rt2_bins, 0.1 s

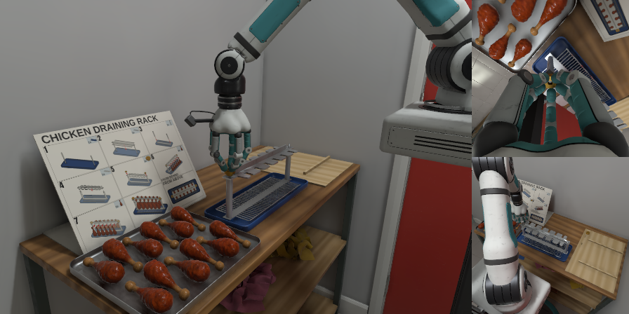R 500 313 950, 0 0 -100, -13 -99 0, 18, tips 0 -17 147, 16 -5 147, 10 15 147, -8 14 146, -16 -6 147. Base. Camera -10 964 1234, 57 -76 -30, -80 -60 2

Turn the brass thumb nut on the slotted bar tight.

0 128 128 128 127 128 94 217 128 128 128 128 128 128 128 128 128 127 129 128 128 128 128 128 128 128
